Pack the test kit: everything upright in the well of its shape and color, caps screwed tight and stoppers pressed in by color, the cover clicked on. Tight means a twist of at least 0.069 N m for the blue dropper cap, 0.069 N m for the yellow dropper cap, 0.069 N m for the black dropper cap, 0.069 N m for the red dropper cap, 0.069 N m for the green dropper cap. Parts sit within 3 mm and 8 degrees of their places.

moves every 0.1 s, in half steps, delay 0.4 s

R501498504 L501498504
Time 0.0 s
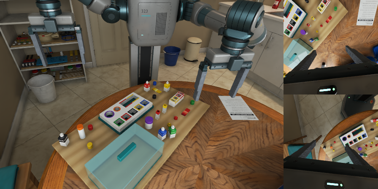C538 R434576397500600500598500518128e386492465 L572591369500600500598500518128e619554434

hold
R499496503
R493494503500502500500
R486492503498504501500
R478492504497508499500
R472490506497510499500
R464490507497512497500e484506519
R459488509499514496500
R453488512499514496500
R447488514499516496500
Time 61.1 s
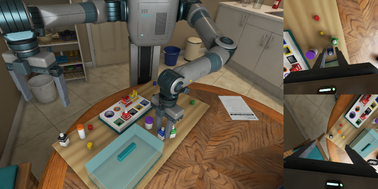C538 R429593360500600500598500482128e390546433 L532644371500600501566500424039e594571429

hold
hold
hold
hold
L501478502
L501454504
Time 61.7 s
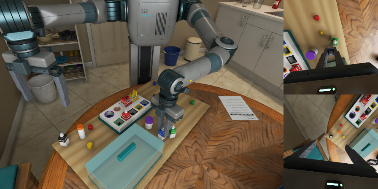C538 R429593360500600500598500482128e390546433 L532644371500600500566500424025e594571429

L499414509500498500500
L495390521500496500500e510440494
L481396557502494499500e518446497
L467424594502490499500e524468501
L454464627502488499500e523496504
L448494644502488499500e515518505
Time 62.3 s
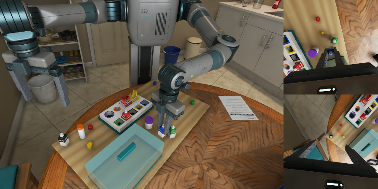C538 R429593360500600500598500482128e390546433 L532637371500600500566500425025e595569429

L446514651503488501500e506528504
L445524654503488501500e500534504
L446528656503488501500e488536502
L448532649503488501500
L457534623503490501500
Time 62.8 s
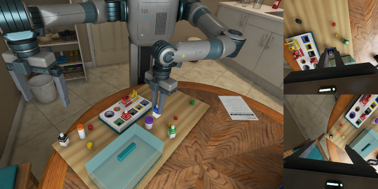C538 R429593360500600500598500482128e390546433 L524626390500600499571499429025e600562429

L468534589503492501500
L481526552
L491516527
hold
hold
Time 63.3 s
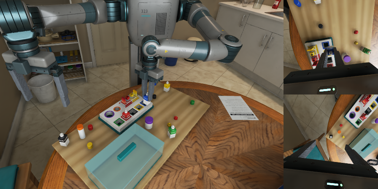C538 R429593360500600500598500482128e390546433 L515632416500600499576500435025e599569429

hold
L501498504
hold
L501500504
L501502502
L501508502
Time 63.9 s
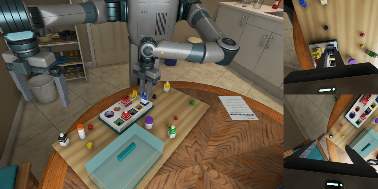C538 R429593360500600500598500482128e390546433 L513635420500600500577500436025e597572430

L501512502
L501518502
L501520502
L501524502
L501524502
L501522504
